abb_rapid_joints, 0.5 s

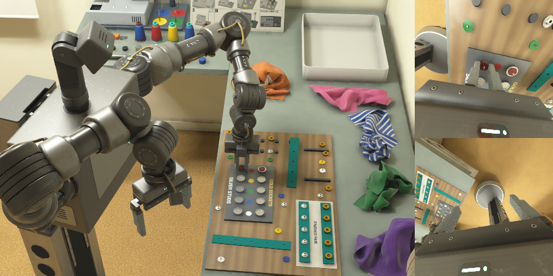R joints 153 31 -112 123 -72 51 -150, 372 -212 456, 0 0 -100, -50 -86 0, 110. L joints 92 64 -122 125 -64 -16 71, 355 404 39, 0 0 -100, 97 24 0, 19. Torso joints 751. Base. Camera 790 -994 1452, -28 70 -66, 94 35 -3
T_ROB_R: MoveAbsJ [153.3,31.2,-111.9,122.9,-71.7,51.5,-150.1], vmax, fine, tool0;
T_ROB_R: g_MoveTo 110.0;
T_ROB_L: MoveAbsJ [92.5,64.5,-122.1,125.5,-64.3,-15.7,71.0], vmax, fine, tool0;
T_ROB_L: g_MoveTo 19.0;
Set_torso [750.8];
Set_base [0.0,0.0,0.0];

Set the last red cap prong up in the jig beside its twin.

T_ROB_L: MoveAbsJ [92.1,64.4,-122.2,125.3,-64.0,-16.0,70.8], vmax, fine, tool0;
T_ROB_L: g_MoveTo 34.0;
Set_base [0.2,0.0,0.0];
